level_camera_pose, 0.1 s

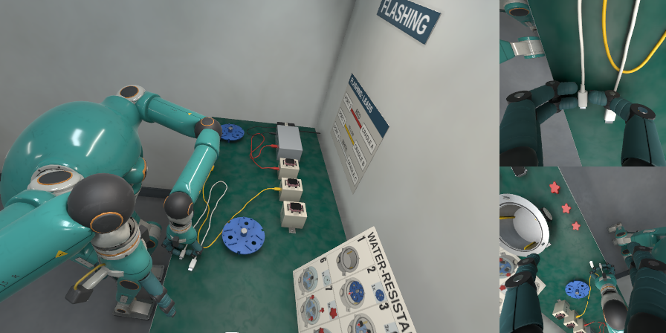R -155 491 207, -1 100 0, -89 0 46, 126, tips 0 -75 146, 12 74 147, -12 74 147. L -134 770 441, -1 100 1, 97 1 -25, 13, tips 0 16 129, 12 -15 130, -12 -14 130. Base. Camera 769, 7 65 75, 99 -10 0
R461623302499600500411500546126t500500500i500500500m500500500 L467692360499600501597501475013t500500500i500500500m500500500 B500500500

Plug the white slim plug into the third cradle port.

L466693360499600501597501475006t500498500i500503500m500504500
